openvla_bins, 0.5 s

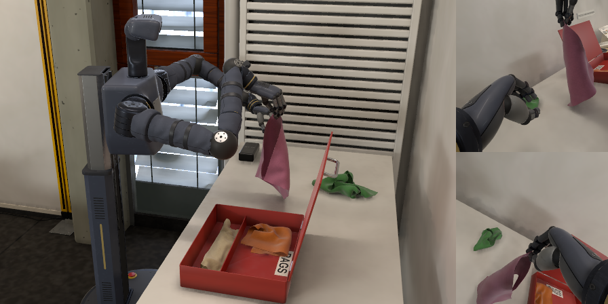R 171 -137 1889, 27 87 42, 93 -12 -34, 0, tips 13 48 120, 21 55 125, 4 54 124, -13 51 122, -28 52 110. L 175 -80 2188, 20 95 -24, -70 30 65, 20, tips 15 -29 124, 21 -64 126, 4 -64 125, -12 -65 122, -28 -67 109. Base. Camera 1747, 0 -93 -38

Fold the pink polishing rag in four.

128 128 128 128 128 128 0 128 128 128 128 128 128 128 128 128 128 128 128 128 128 128 128 128 128 128 128 128 53 128 128 128 128 128 128 128 128 128 128 128 128 128 128 128 128 128 128
